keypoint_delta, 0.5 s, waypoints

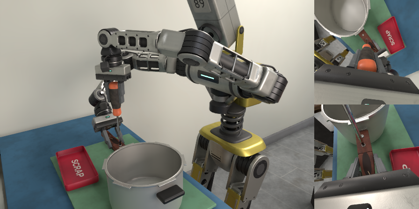R -178 489 891, 38 71 -59, -84 0 -54, 40. L -155 293 855, 0 100 0, -95 0 32, 35. Base. Camera 611, -1 35 94, 100 3 0

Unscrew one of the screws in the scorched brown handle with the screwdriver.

R500499501492499493509499504 L500501500516500456485500545
